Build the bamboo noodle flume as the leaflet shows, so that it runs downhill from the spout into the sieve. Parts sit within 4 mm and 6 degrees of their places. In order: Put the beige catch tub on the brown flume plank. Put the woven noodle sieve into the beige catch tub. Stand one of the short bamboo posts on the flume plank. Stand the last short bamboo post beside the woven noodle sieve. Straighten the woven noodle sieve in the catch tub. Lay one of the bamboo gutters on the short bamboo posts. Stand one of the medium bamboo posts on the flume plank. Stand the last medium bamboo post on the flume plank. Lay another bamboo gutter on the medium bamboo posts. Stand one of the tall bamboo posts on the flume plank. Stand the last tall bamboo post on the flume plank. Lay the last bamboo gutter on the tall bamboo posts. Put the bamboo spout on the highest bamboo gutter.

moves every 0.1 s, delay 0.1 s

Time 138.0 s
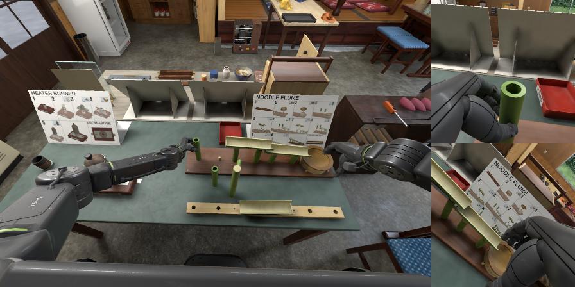C553 R595620320500600500502500600072t513497605i518581606m503582606r489582602l477582589e630554233 L477664368563572529540501408019t512478604i517445605m503446605r489451602l477450592e413596287

L499505499
hold
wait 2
Lt501486496i500510497m501505498
Lt500497500i500502500m500501500
L500499499t500501500i500499500m500499500r500499500l500499500
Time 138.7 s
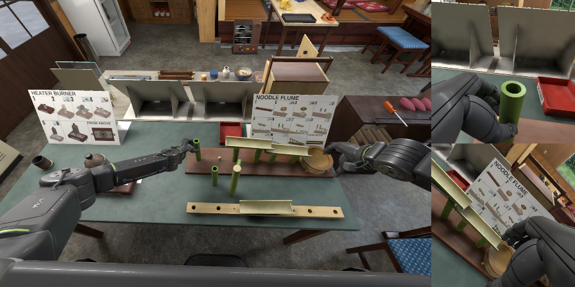C553 R595620320500600500502500600072t513497605i518581606m503582606r489582602l477582589e630554233 L476665368563572529540501408020t512478604i518445606m503446605r489451602l477450592e413597287

L500496499t500501500i499499500m500498500r500498500l500498500
L499488499t500501500i500498500m500498500r500497500l500497500e495490506
L499477499t500502500i500498500m500497500r500497500l500497500
L499462499t500506500i500493500m500493500r500491500l500492500
L500452499500501500500t500511500i500489499m500488500r500485500l500485500
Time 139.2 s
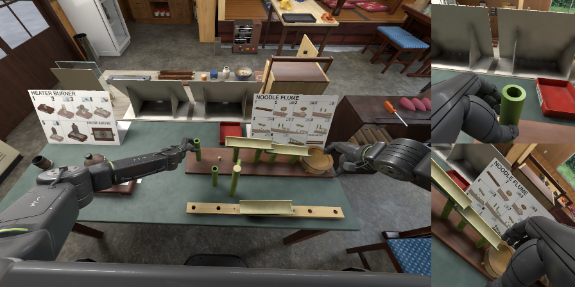C553 R595620320500600500502500600072t513497605i518581606m503582606r489582602l477582589e630554233 L476661368563572529540501409026t512481604i518442606m503443605r489448602l477447592e410593288

L502453496498504503500t500515500i500485499m500484500r500480500l498479500
L506460491497507506500t500511500r500485500l500484499
L510471486496510509500i500493500m501493500r500490500e493466515
L512480482496511511500
L514487480496512512500l500498500
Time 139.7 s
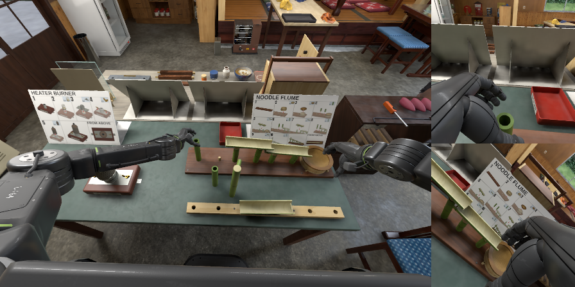C553 R595620320500600500502500600072t513497605i518581606m503582606r489582602l477582589e630554233 L479646365560577523534501406057t512496605i518426605m503426605r489426602l477425591e405581292

L514492479496512513500l500499500
L514495479496512513500
L514497479496512513500
L514498479497512513500
L514499480498512512500
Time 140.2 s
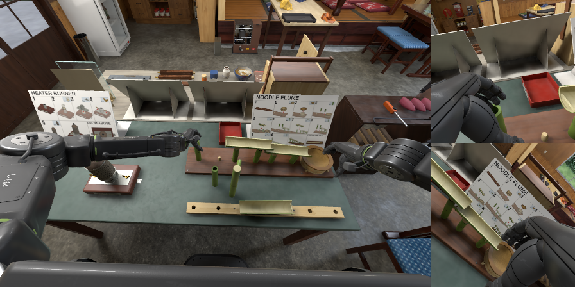C553 R595620320500600500502500600072t513497605i518581606m503582606r489582602l477582589e630554233 L484643357548587510519501402058t512496604i518425605m504425605r489425602l477424591e407574297

L514499481498512512500
L515499480498512513500e514486513
L514500480499512513500e515486513
L514500480499512513500
L514500480500512513500
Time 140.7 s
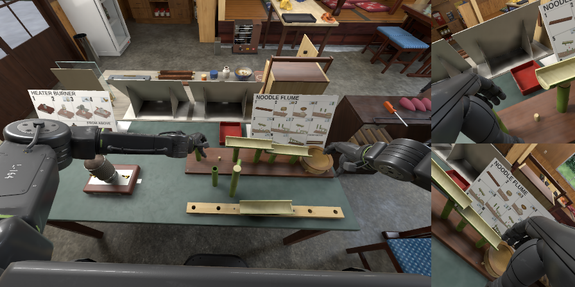C553 R595620320500600500502500600072t513497605i518581606m503582606r489582602l477582589e630554233 L490644349533594501502501400058t512496604i518425605m504425605r489425602l477424591e412569301

L514501480500512513500
L514502479501512513500
L514504479501512513500
L515506479502512513500
L515509479502512512500
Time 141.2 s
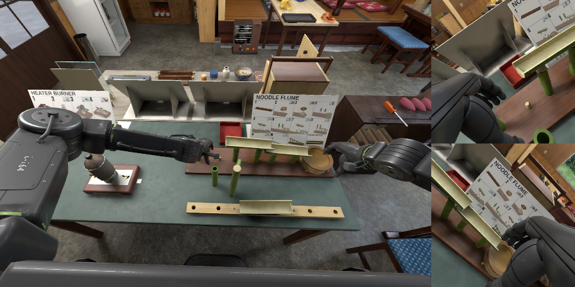C553 R595620320500600500502500600072t513497605i518581606m503582606r489582602l477582589e630554233 L495645342516599498486500401058t512496604i518425605m504425605r489425602l477424591e419567305

L514515480502512512500e526501509
L511519484502511511500
L507516489502508509500
L503510494
L500504497
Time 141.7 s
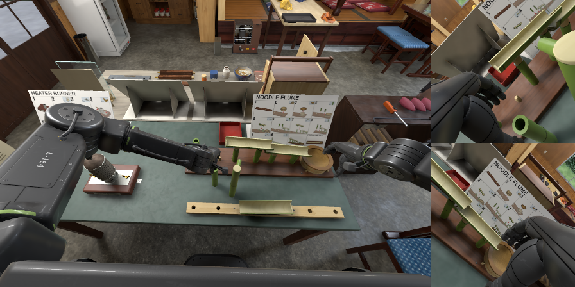C553 R595620320500600500502500600072t513497605i518581606m503582606r489582602l477582589e630554233 L499651336501600499472500404058t512496604i518425605m504425605r489425602l477424591e427568308

hold
hold
hold
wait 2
L499506499t500495500i500505500m500505500r500505500l500507501
L499513498
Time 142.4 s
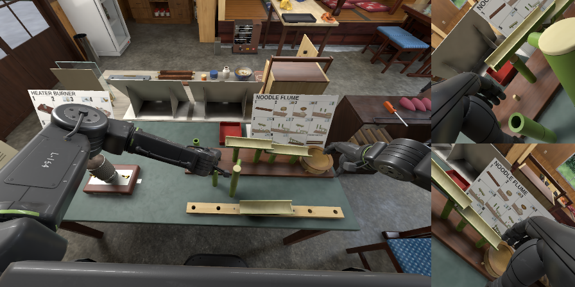C553 R595620320500600500502500600072t513497605i518581606m503582606r489582602l477582589e630554233 L499652335500600500471500404054t512494605i518428605m504428605r489427602l477428592e427569308

L499521498t500495500i500505500m500505500
L499525498t500496500i500505500m500505500r500505500l500503500
L499525499t500496500i500505500m500505500r500505500l500503500
L499521499t500496500i500505500m500505500r500505500l500503500
L499513499t500496500i500505500m500505500r500505500l500503500
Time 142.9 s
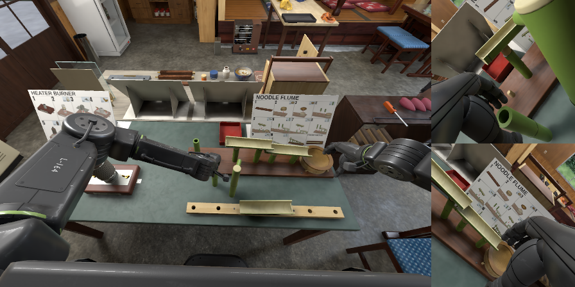C553 R595620320500600500502500600072t513497605i518581606m503582606r489582602l477582589e630554233 L499661335500600500471500404041t512489604i518434605m504435605r489434602l477433592e429575306

L499507498t500496500i500505500m500505500r500505500l500503500
Lt500496500i500505500m500505500r500505500l500503500
Lt500496500i500505500m500505500r500506500l500503500
Lt500496500i500505500m500505500r500506500l500503500
Lt500495500i500505500m500505500r500506500l500503500
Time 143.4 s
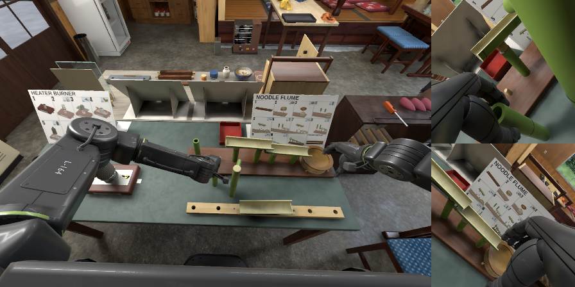C553 R595620320500600500502500600072t513497605i518581606m503582606r489582602l477582589e630554233 L499662335500600500471500404028t512483605i518442605m504442605r489442602l477438592e429577306

Lt500495500i500505500m500505500r500506500l500504500
Lt500495500i500505500m500505500r500506500l500504500
Lt500501500i500503500m499500500r500506500l500505500
Lt500494498i500502499m500501499r500503500l500508500
Lt501487497i500504499m500502499
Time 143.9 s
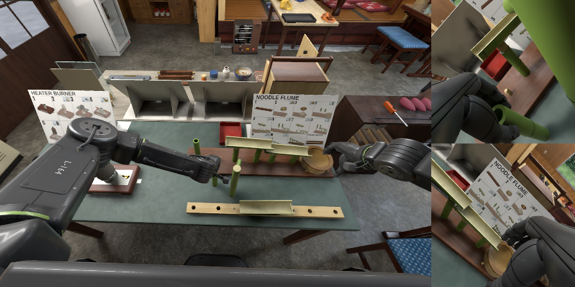C553 R595620320500600500502500600072t513497605i518581606m503582606r489582602l477582589e630554233 L499662335500600500471500404023t512481605i518446606m503445606r489451603l477445592e429577306

Lt502483496i500506498m500504499
Lm500505498
Lt501486496i499509497m500508497r500502500l500502500
L499498500e502496502
L500490501500499500500e501492503
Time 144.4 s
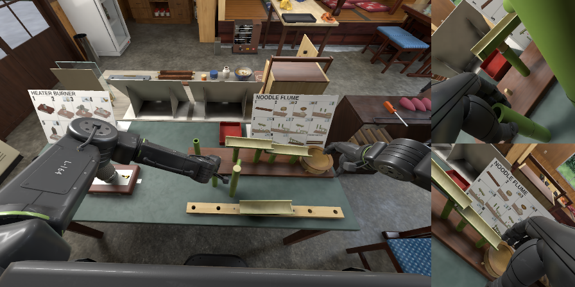C553 R595620320500600500502500600072t513497605i518581606m503582606r489582602l477582589e630554233 L499662335500600500471500404019t513477604i518446605m503445606r489452603l477450592e429576306

L500481505500498500500t500486496e500486505
L502474516500495500500e503483506
L504473528500492500500e508483507
L507477542501489500500e516486507
L508482551501487500500e524491507
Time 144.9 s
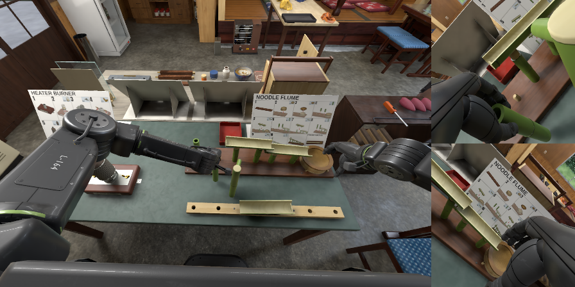C553 R595620320500600500502500600072t513497605i518581606m503582606r489582602l477582589e630554233 L501654343500600500478500402019t513478604i517447605m503445605r489453603l477451592e432571308

L509485556502487500500e529495506
L509488555501487500500e533499505
L508490550502489500500t499486496e531501503
L506492541501491500500e527502501
L503494527e520502501
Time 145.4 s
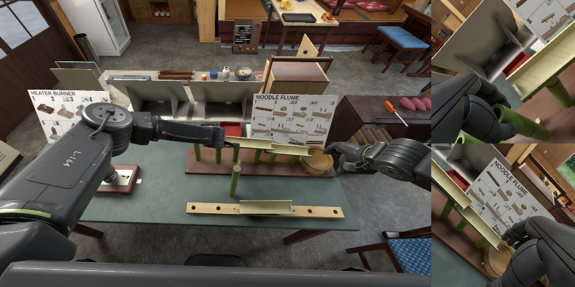C553 R595620320500600500502500600072t513497605i518581606m503582606r489582602l477582589e629554233 L504650363499600501494501400019t513478604i517447605m503445605r489453603l477451592e443570310

L501496514501497500500
hold
hold
hold
hold
hold
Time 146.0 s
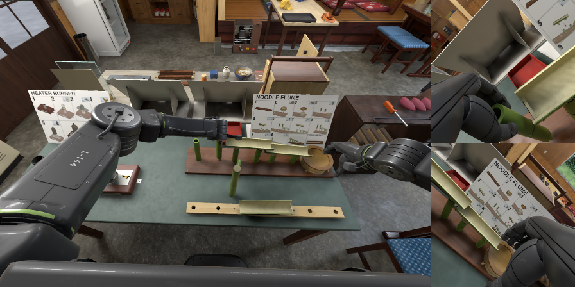C553 R595620320500600500502500600072t513497605i518581606m503582606r489582602l477582589e629554233 L505649367499600501497501400019t513478604i517447605m503445605r489453603l477451592e445570310

hold
L498500499
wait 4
L500499499
L502500499499500500500t499486496m501508497
L503501499
L502503499
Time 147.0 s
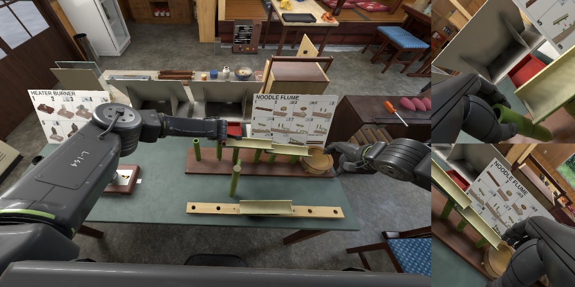C553 R595620320500600500502500600072t513497605i518581606m503582606r489582602l477582589e630554233 L505650367499600501497501400019t512478604i517447605m503445606r489453603l477451592e446570310

L501504499
L500505499
L499506499
L499507499
L499507499
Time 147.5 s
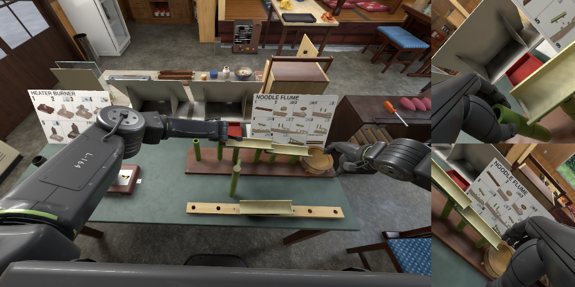C553 R595620320500600500502500600072t513497605i518581606m503582606r489582602l477582589e630554233 L506652367499600500497500400019t512478604i517447605m503445606r489453603l477451592e447572309

L499507499
L499507499
L499507498
L499507498
L499507499
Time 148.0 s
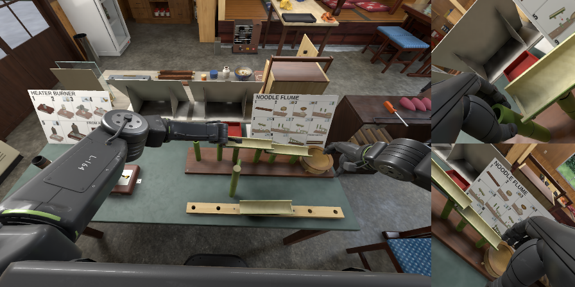C553 R595620320500600500502500600072t513497605i518581606m503582606r489582602l477582589e629554233 L506655367499600500497500400019t512478604i517447605m503445606r489453603l477451592e448574309

L499507499
L499505499
L499503498
hold
L498499499
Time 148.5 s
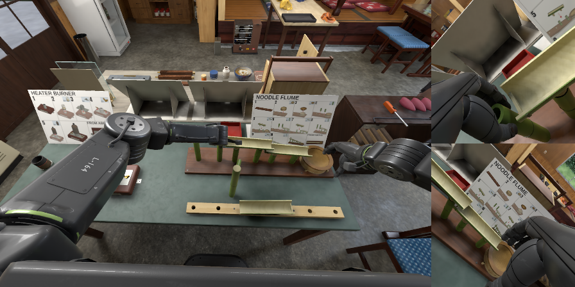C553 R595620320500600500502500600072t513497605i518581606m503582606r489582602l477582589e629554233 L506657368499600501497500400019t512478604i517447605m503445605r489453603l477451592e449576309

hold
hold
L499499499
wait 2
R493504496500492500500t500494499i500506499m500506500r500506500l500505497 Lt500493498i500504499m501504498
R487509494500484500500t500493499i500507499m500507500r500507500 L499498499t500499500i500501500m500501500
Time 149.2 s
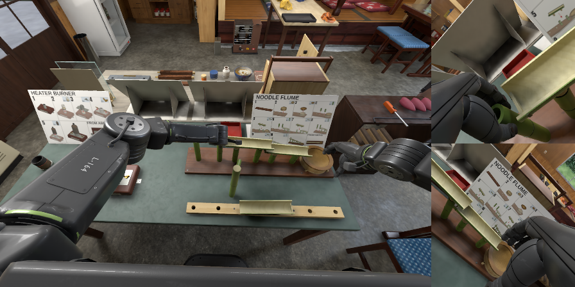C553 R595620320500600500501500600073t513497605i518582605m503582606r489582602l477582589e629554233 L506657367499600500497500400019t512478604i517447605m503445605r489453603l477451592e449575308

R483513493500478500500 Lt500501500i500499500m500499500r500499500l500499500
R482514493500475500500 L498496499t500501500i500498500m500498500r500498500l500498500
R482514493500475500500 L499487499t500501500i500497500m500498500r500497500l500497500
R483514492501474500500 L497475498t500502500i500497500m500497500r500496500l500496500
R483513492501474500500 L491462495t500507500i500491500m500492500r500491500l499488500
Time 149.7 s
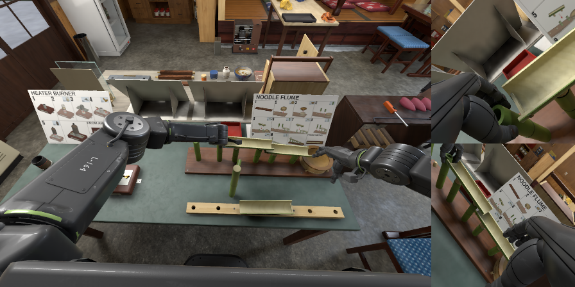C553 R589625318500600499472501596081t513490603i518588604m503589606r489589602l477587586e629554235 L506655367499600500497500400024t512480604i518444605m503443606r489450602l477448592e447574309

R484512493501474500500 L481455491t501509500i500489500m500490500r500487500l500487500e468468506
R484512493500474500500 L464458483t501507500l500488500
R484512493500474500500 L449465477r500489500l500491499
R484512494500474500500 L438473472
R484511494500474500500 L433479469i500499500e434477484
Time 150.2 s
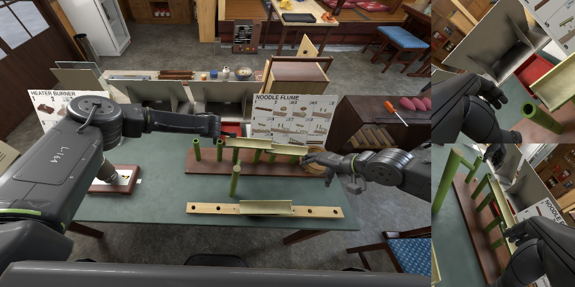C553 R583631315500600500440500580081t513490603i518588604m503589606r489589602l477587586e629554239 L494640363499600501497501400043t512489604i518433605m503433606r489435603l477432592e428562309

R485511494500474500500 L431482468
R486511493500474500500 L431483468
R486511493500474500500 L430484468
R486511494500474500500 L430485468e437484459
R486510494501474501500 L430484468e441485454
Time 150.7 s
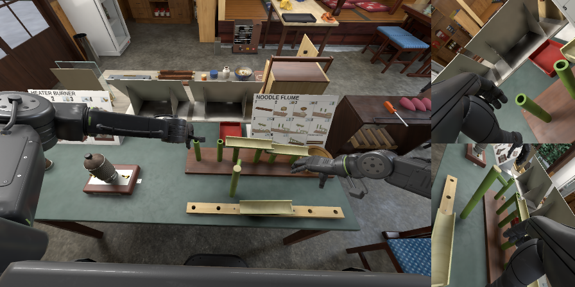C553 R578636313500600499416500554081t513490603i518588604m503589606r489589602l477587586e628555247 L469633351499600501497501400044t512489604i518432605m503432606r489432603l477430591e402555298

R486510494501474500500 L430485467e444484449
R487510494500474500500 L431485467e446488442
R487511494500474500500 L431485467
R487511494500474500500 L431485468
R487511494500474500500 L431484468
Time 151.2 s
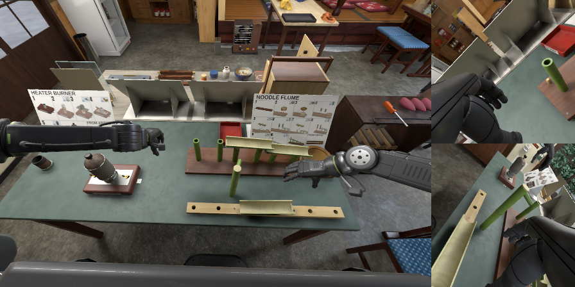C553 R573640311500600500402500521081t513490603i518588604m503589606r489589602l477587586e626557255 L442627339499600501497501400044t512489604i518432605m503432606r489432603l477430591e381551274

R487511495500474500500 L432485468499500500500
R488511494500474500500 L435485469
R488511495500474500500 L442487472
R488512495500475500500 L451489477
R488512495500475500500e487507525 L467493484
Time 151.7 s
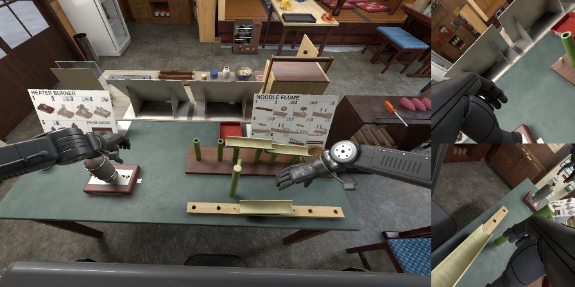C553 R568644309500600500401500486081t513490603i518588604m503589606r489589602l477587586e623560265 L417621328500600500497500400044t512489604i518432605m503432606r489432603l477430591e372553245

R489512495500474500500e486507525
R489512495500474500500e484506527
R489513495500474500500
R489514495500474500500
R489514494500474500500
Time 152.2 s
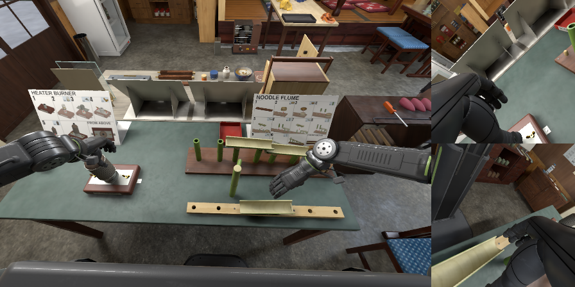C553 R564650308500600500412500453081t513490603i518588604m503589606r489589602l477587586e617563275 L411620325500600500497500400044t512489604i518432605m503432606r489432603l477430591e371554240

R490514494500474500500
R490514494500474500500
R490515495500474500500
R490515495500474500500e478508523
R490516496501475500500
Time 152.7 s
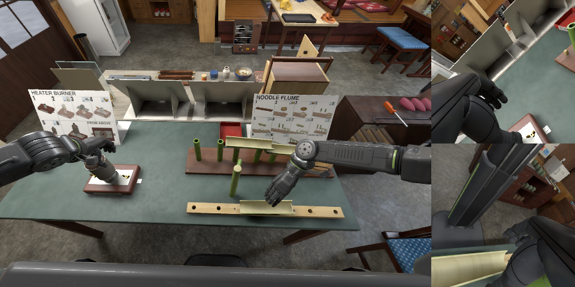C553 R559656306500600499434500425081t513490603i518588604m503589606r489589602l477587586e610567283 L411620325499600500497500400044t512489604i518432605m503432606r489432603l477430591e371554240

R491517495501475500500
R491518496500474500500
R492519495500474500500
R493520496500474500500
R494521497501474500500e473513517
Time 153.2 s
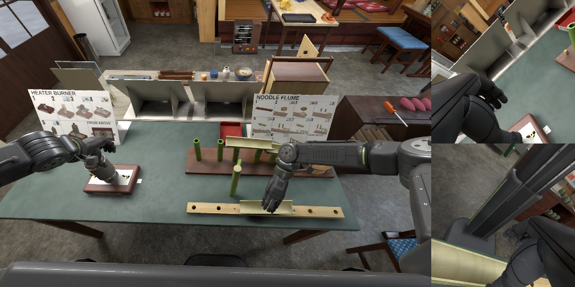C553 R556663304500600500464499407081t513490603i518588604m503589606r489589602l477587586e601572290 L411620325499600500497500400044t512489604i518432605m503432606r489432603l477430591e371554240

R495523497500474500500e471510518
R496523498501476500500e472510516
R498517498500482500500
hold
hold
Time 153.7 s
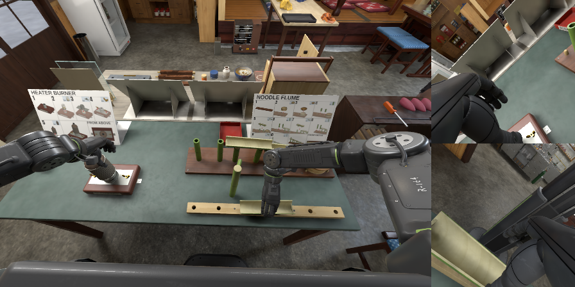C553 R554671304500600499495499400081t513490603i518588604m503589606r489589602l477587586e592575295 L411620325499600500497500400044t512489604i518432605m503432606r489432603l477430591e372554240

hold
hold
hold
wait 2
R501500499 L502499499
R501500500
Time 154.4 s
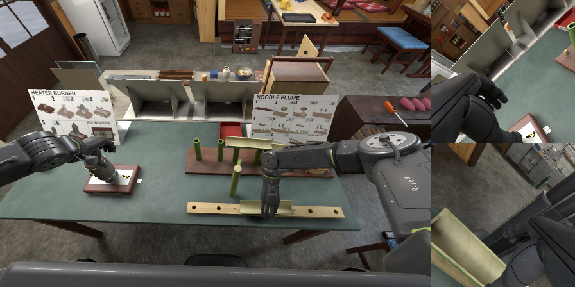C553 R554672304500600499497499400081t513490603i518588604m503589606r489589602l477587586e591575295 L411620325500600500497500400044t512489604i518432605m503432606r489432603l477430591e372554240

L502498499
hold
R501500499
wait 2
R501505498t500508501i500495501m500496500r500496500l500498502
R502511498
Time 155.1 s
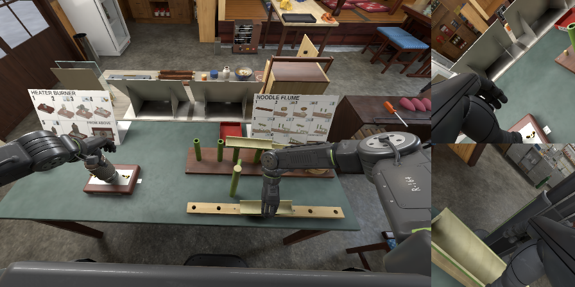C553 R554673304500600499497499400079t513494604i518585605m503587606r489587603l477586587e591576295 L411620325500600500497500400044t512489604i518432605m503432606r489432603l477430591e372554240

R502519498t500507501i500494501m500496500r500496500
R501522499501500500500t500505500i500495500m500496500r500496500
R501522499t500505500m500496500r500496500l500498501
R501518499i500497500m500496500r500496500
R500512499t500505500i500496500m500496500r500496500
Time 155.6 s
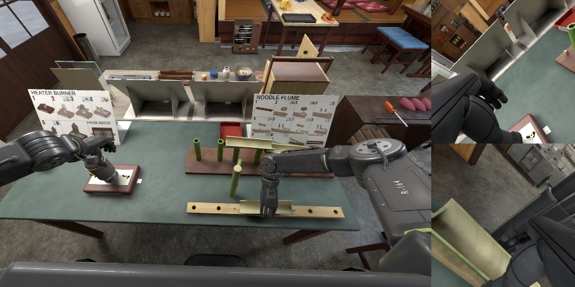C553 R555680304500600500497500400066t513502605i518579606m503581605r489581602l477584588e588581294 L411620325499600500497500400044t512489604i518432605m503432606r489432603l477430591e372554240

R500506499t500505500m500496500r500496500l500499501
Rt500505500i500497500m500495500r500496500
Rt500504500i500497500m500495500r500496500l500498501
Rt500504500i500496500m500495500r500496500l500496502
Rt500504500m500495500r500496500l500496502
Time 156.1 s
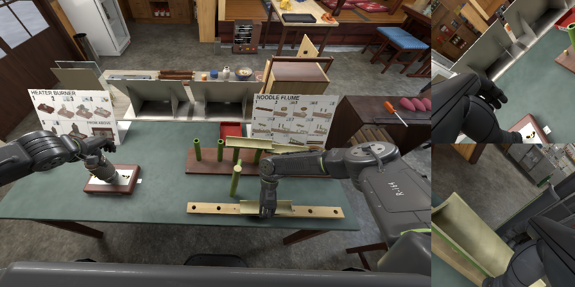C553 R554682304500600500497500400053t513508605i518574606m503574605r490575602l477581590e588583294 L411620325500600500497500400044t512489604i518432605m503432606r489432603l477430591e372554240

Rt500499500i500496500m500495500r500496500l500496502
Rt500502500i500499500m500499500r500494500l500494502
Rt500512499i500496500m500498499l500492501
Rt501522497i500493500m500497499r500499500
Rt501524496i500490499m500495499r500498500
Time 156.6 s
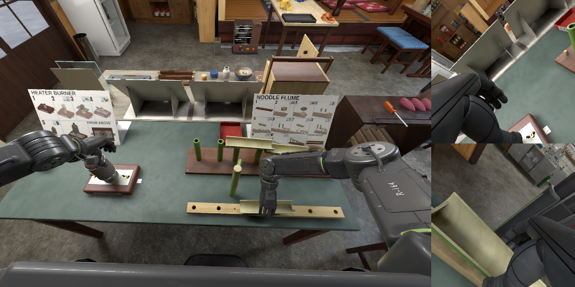C553 R554682304500600500497500400050t513510605i517572606m503572605r489573603l477570592e588583294 L411620325500600500497500400044t512489604i518432605m503432606r489432603l477430591e372554240

Rt501523496i500487499m500493499l500499500
R501498499m500492499l500498500
R501488499
R501476499500501500500e510482503
R501466499500508500500e517476501
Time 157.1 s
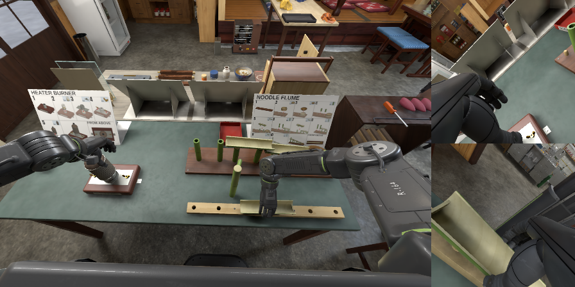C553 R555679304500600500497500400049t513511604i518571606m503572605r489573602l477568592e589580294 L411620325500600500497500400044t512489604i518432605m503432606r489432603l477430591e372554240

R501462499500515500500
R501462499500521500500
R501463499499524500500
R502464499499526500500
R502466499499526500500
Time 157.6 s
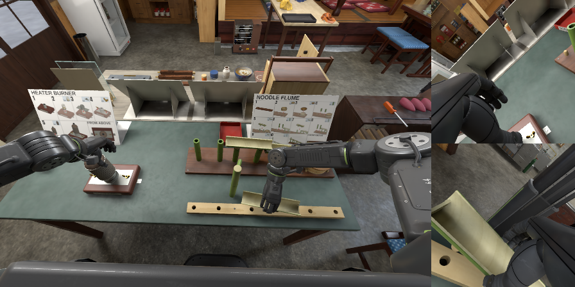C553 R555665304500600500471500404049t514511604i518571606m503572605r489573602l477568592e599571291 L411620325500600500497500400044t512489604i518432605m503432606r489432603l477430591e371554240

R502467499500526500500e526479484
R503468499500526501500e525481482
R504469499500526501500t500522496e524482481
R505470499500526501500e524484478
R507472499499526500500e524484476
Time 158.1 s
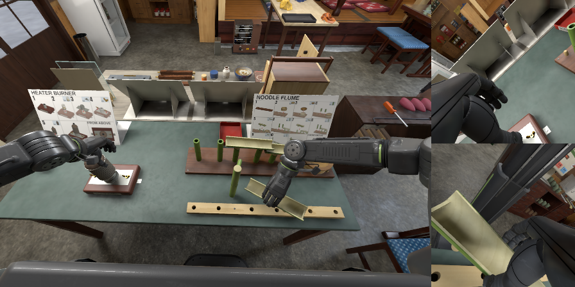C553 R556652304500600500440500420048t513511604i518571606m503572605r489573602l477568592e610563284 L411620325500600500497500400044t512489604i518432605m503432606r489432603l477430591e371554240

R507472500500526500500e522485476
R508473500500526500500e521486475
R509473500500526500500
R511474499500526500500
R512475499499526501500
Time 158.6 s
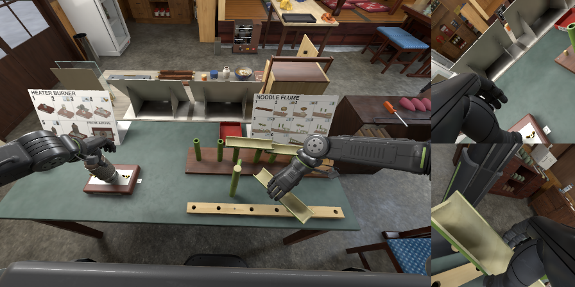C553 R559641304501600500415501447048t513511604i518571606m503572605r489573602l477568592e619557273 L411620325500600500497500400044t512489604i518432605m503432606r489432603l477430591e371554240

R513476500500526501500
R514477500500526501500
R515479500500526500500t499522496r501497499
R517480500500526500500
R518481501500526500500
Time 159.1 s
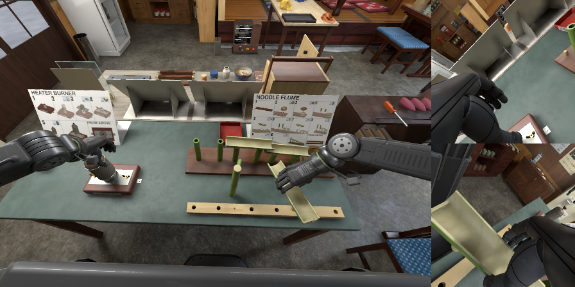C553 R564633305500600500402500480048t513511604i518571606m503572605r490573602l477568592e625554260 L411620325499600500497500400044t512489604i518432605m503432606r489432603l477430591e371554240

R519482501500526500500
R520484501500525500500
R521486500500525500500
R522488500500526500500
R523489501500526500500
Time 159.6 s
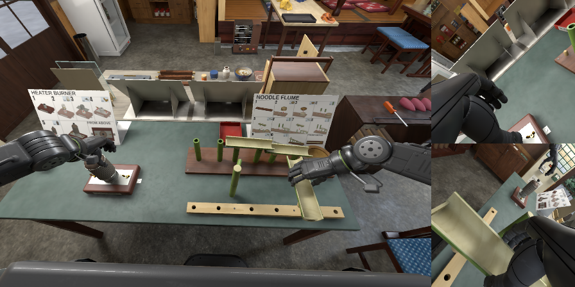C553 R572627305500600500401500515048t512511604i518571606m503572605r490573602l477568592e629554246 L411620325499600500497500400044t512489604i518432605m503432606r489432603l477430591e371554240

R523490501500526500500
R524491501500526500500
R524493501500526500500
R525494501500526500500
R525495501500526500500
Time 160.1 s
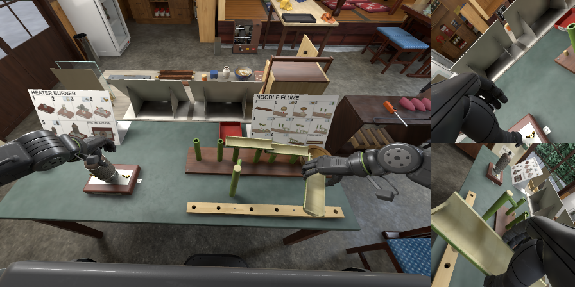C553 R582623306500600500414500552048t512511604i518571606m503572605r490573602l477568592e630554234 L411620325499600500497500400044t512489604i518432605m503432606r489432603l477430591e371554240

R525496501500526500500
R526497501500526500500e497505476
R526497501500526500500
R526498501501526500500t501522496i499487499r500496500
R526499501501525500500
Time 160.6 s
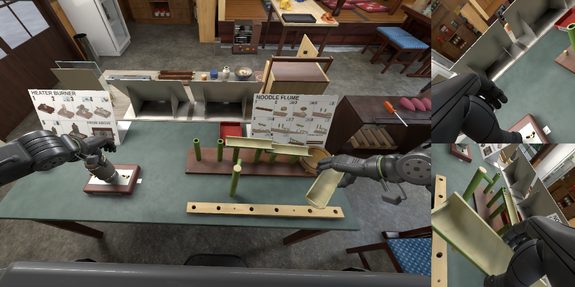C553 R592623307500600499435500576048t512511604i518571606m503572605r490573602l477568592e630555224 L411620325499600500497500400044t512489604i518432605m503432606r489432603l477430591e371554241

R526499501500525500500
R527499501500526500500
R527499501500526500500
R528499501500526499500
R528499501500526499500
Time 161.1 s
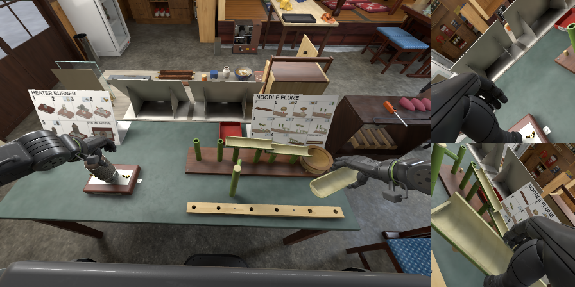C553 R602623308499600499465501594048t513511604i517571606m503572605r489573602l477568592e629556219 L411620325499600500497500400044t512489604i518432605m503432606r489432603l477430591e371554241

R529499501501526499500
R529499501501526500500e498504491
R530500501501526500500e498504495
R531501502500526500500e499505495
R532502502500526500500
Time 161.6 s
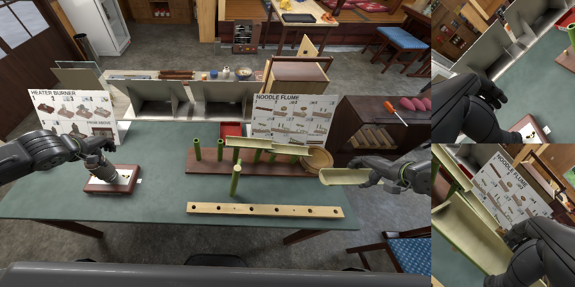C553 R614623309499600500500500600048t513511604i517571605m503572605r489573602l477568592e628557216 L411620325499600500497500400044t512489604i518432605m503432606r489432603l477430591e371554241

R532505502500526500500
R532508501500526499500
R528515501500526499500
R523520501500524499500
R514517500501517499500
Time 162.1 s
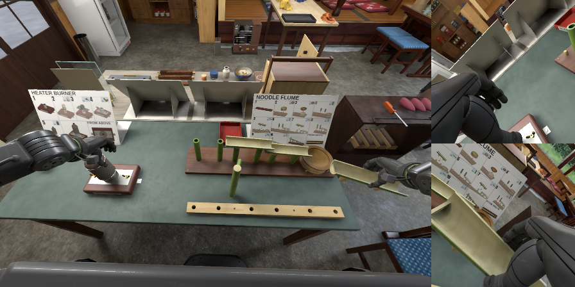C553 R626627310499600499534501594048t513511604i517571605m503572605r489573602l477568592e628557218 L411620325499600500497500400044t512489604i518432605m503432606r489432603l477430591e371554241

hold
hold
hold
R500499499
hold
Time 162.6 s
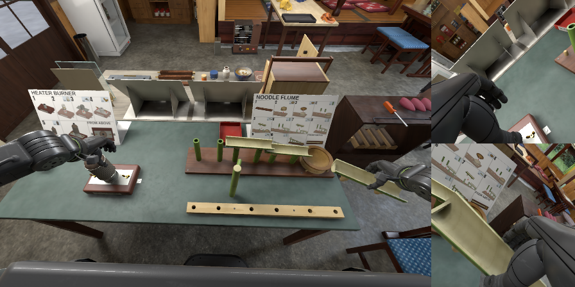C553 R628630310500600500542500591048t513511604i517571605m503572605r489573602l477568592e629558220 L411620325499600500497500400044t512489604i518432605m503432606r489432603l477430591e371554241

L500500499
B502505504
B505514510
B508525518
B511534525
